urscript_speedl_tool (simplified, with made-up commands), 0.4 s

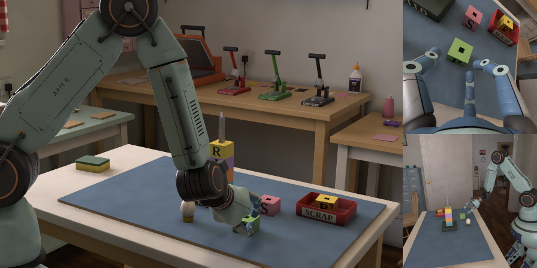R 110 522 1160, 44 60 66, 83 0 -55, 48, tips 0 -65 147, 13 8 147, -13 8 147. Base. Camera 586, 0 27 96, 100 -1 0

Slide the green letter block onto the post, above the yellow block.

speedl(in_tool([0.003, -0.006, 0.094, 0.00, 0.00, 0.00]), a=5)
rq_move(168)
set_thumb([0.000, 0.000, 0.000])
set_index([0.000, 0.000, 0.000])
set_middle([0.000, 0.000, 0.000])
set_base([0.000, 0.000, 0.000])
